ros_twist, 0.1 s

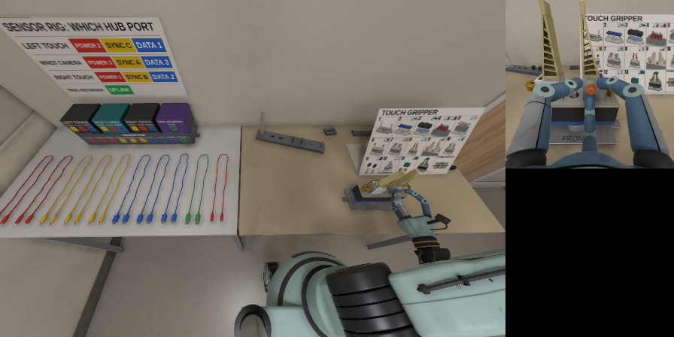R 286 -326 133, 100 1 0, 1 -87 -50, 26, tips 0 -21 147, 18 10 147, -18 10 147. Base. Head 0 58. Camera 37 210 705, 53 0 -85, 0 -100 0

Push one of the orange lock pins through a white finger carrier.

twist: {linear: {x: -0.066, y: -0.005, z: 0.001}, angular: {x: 0.00, y: 0.00, z: 0.00}}
gripper: {position: 0.024}
thumb: {thumb_x: 0.000, thumb_y: 0.000, thumb_z: 0.000}
index: {index_x: 0.000, index_y: 0.000, index_z: 0.000}
middle: {middle_x: 0.009, middle_y: -0.006, middle_z: -0.001}
cmd_vel: {linear: {x: 0.000, y: 0.000}, angular: {z: 0.00}}
head: {pan: 0.00, tilt: 0.00}
